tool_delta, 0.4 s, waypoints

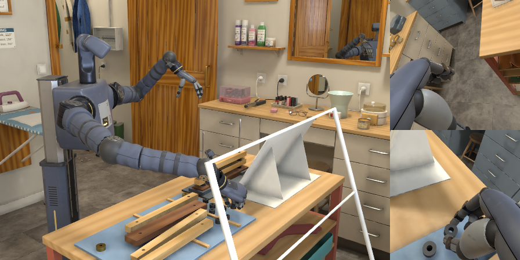R 138 643 1370, -1 90 43, 100 0 2, 6, tips 15 32 124, 15 62 125, 6 44 70, -10 40 62, -21 40 56. L -32 409 2192, 0 100 0, -99 0 14, 96, tips 15 12 123, 21 -106 124, 4 -106 125, -13 -107 122, -28 -104 102. Base. Camera 687, 0 26 97, 100 0 0

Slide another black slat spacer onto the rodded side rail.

R566470437497500507494t501514496i502487496m500500496r500500496l500500498 L500501500500500500500 B500500500
